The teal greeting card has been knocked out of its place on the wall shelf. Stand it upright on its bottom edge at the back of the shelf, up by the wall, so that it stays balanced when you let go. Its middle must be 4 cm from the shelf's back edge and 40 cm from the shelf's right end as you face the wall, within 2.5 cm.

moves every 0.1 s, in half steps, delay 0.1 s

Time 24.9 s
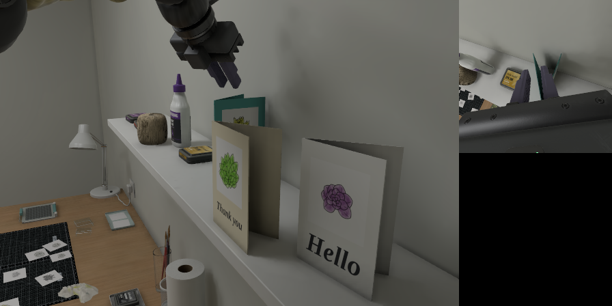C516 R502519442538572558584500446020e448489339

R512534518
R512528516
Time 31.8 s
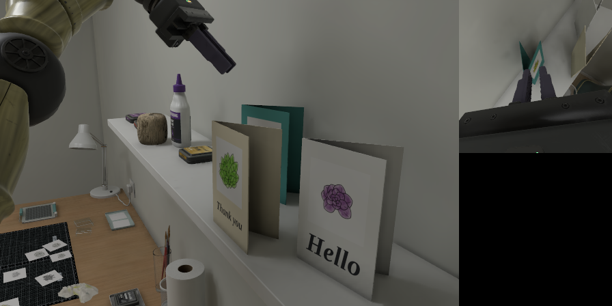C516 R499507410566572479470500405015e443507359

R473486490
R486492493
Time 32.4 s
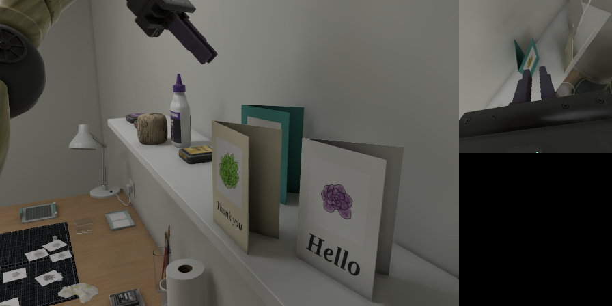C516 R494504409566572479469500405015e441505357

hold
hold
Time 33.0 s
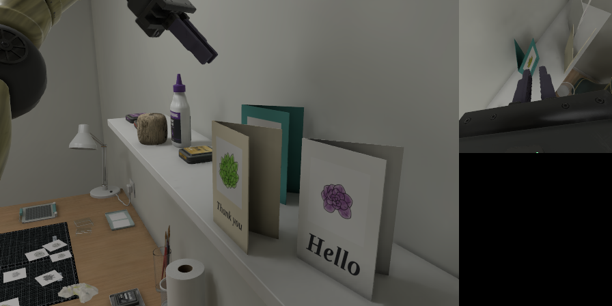C516 R494504409566572479469500405015e441505358

hold
hold
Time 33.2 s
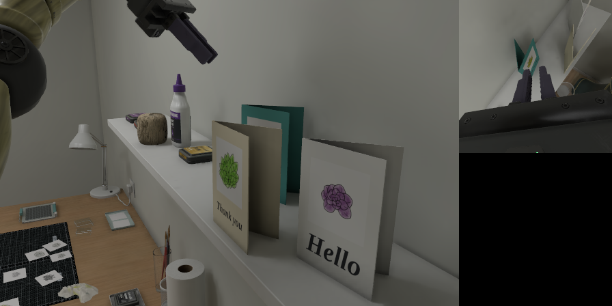C516 R494504409566572479469500405015e441505358

done
